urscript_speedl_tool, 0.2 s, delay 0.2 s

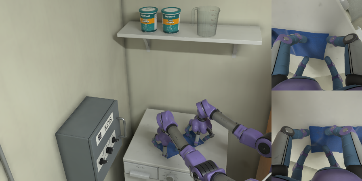R 324 1211 1416, -6 98 20, -94 -12 31, 65, tips 0 -42 179, 46 0 178, 0 42 179, -42 0 179. L 126 1197 1319, 7 97 24, -26 25 -93, 88, tips 0 54 179, 54 0 179, 0 -54 179, -54 0 179. Camera 2087, -3 51 86, 100 6 0

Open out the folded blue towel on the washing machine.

speedl(in_tool([-0.013, 0.000, 0.003, 0.00, 0.02, 0.00]), a=5) # right
rq_move(154) # right
set_thumb([0.000, -0.013, 0.000]) # right
set_index([0.013, -0.001, 0.002]) # right
set_middle([0.000, 0.013, 0.000]) # right
set_ring([-0.013, 0.000, 0.000]) # right
speedl(in_tool([-0.017, 0.013, 0.003, -0.15, -0.21, 0.02]), a=5) # left
rq_move(140) # left
set_thumb([0.000, 0.000, 0.000]) # left
set_index([0.000, 0.000, 0.000]) # left
set_middle([0.000, 0.000, 0.000]) # left
set_ring([0.000, 0.000, 0.000]) # left
